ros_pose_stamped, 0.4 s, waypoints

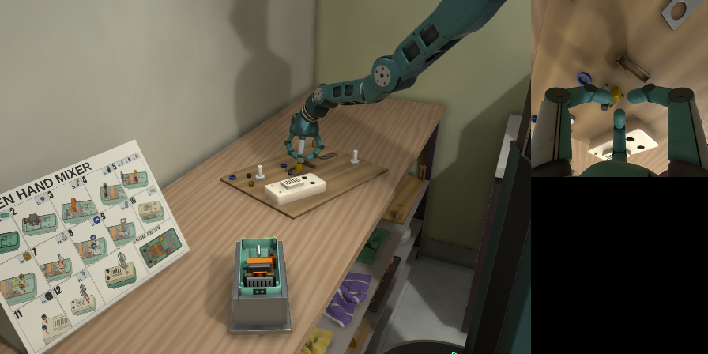R 433 -415 42, 6 2 -100, -77 64 -4, 26, tips 0 -21 136, 19 11 136, -19 11 136. Base. Camera 511 1020 702, 2 -89 -45, -100 -2 -1
pose: {position: {x: 0.4330, y: -0.4145, z: 0.0424}, orientation: {x: -0.425, y: 0.904, z: -0.003, w: 0.034}}
gripper: {position: 0.0264}
thumb: {thumb_x: 0.0000, thumb_y: -0.0215, thumb_z: 0.1363}
index: {index_x: 0.0187, index_y: 0.0108, index_z: 0.1364}
middle: {middle_x: -0.0185, middle_y: 0.0107, middle_z: 0.1361}
base: {forward: 0.0000, left: 0.0000, turn_left: 0.000}

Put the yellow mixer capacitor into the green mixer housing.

pose: {position: {x: 0.4323, y: -0.4148, z: 0.0310}, orientation: {x: -0.427, y: 0.904, z: -0.004, w: 0.034}}
gripper: {position: 0.0269}
thumb: {thumb_x: 0.0000, thumb_y: -0.0216, thumb_z: 0.1363}
index: {index_x: 0.0184, index_y: 0.0112, index_z: 0.1365}
middle: {middle_x: -0.0182, middle_y: 0.0111, middle_z: 0.1362}
